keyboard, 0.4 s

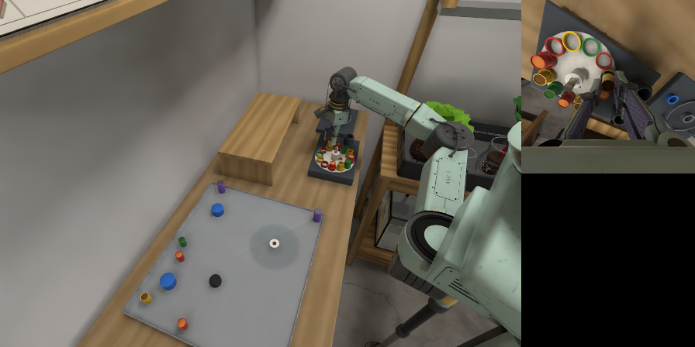R 262 665 846, 0 100 0, -17 0 98, 20. Base. Camera 762, -2 71 70, 100 3 0

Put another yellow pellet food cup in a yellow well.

> f15 x5
